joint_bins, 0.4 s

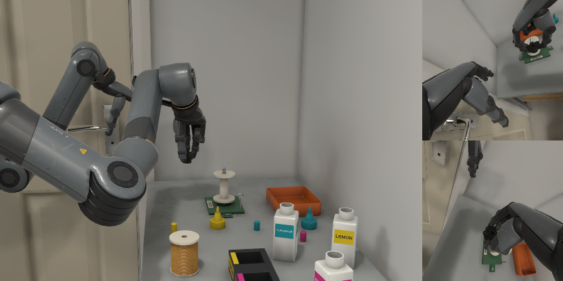R joints 40 37 -32 113 51 -81 13, 576 -56 995, 0 0 -100, 71 70 0, 33, tips 17 21 123, 26 70 124, 6 72 124, -14 43 57. L joints 22 -3 -21 128 -12 -115 20, 493 113 1034, 0 0 -100, -100 0 0, 96, tips 17 13 122, 29 -106 123, 6 -107 125, -18 -107 121. Torso joints 657. Base. Camera 47 -1073 1300, 49 84 -23, 86 -51 0

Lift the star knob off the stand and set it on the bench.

102 125 109 129 102 153 128 49 128 126 128 128 128 128 128 129 128 128 128 128 128 128 128 128 128 128 128 255 128 128 128 128 128 128 128 128 128 128 128 128 128 128 128 128
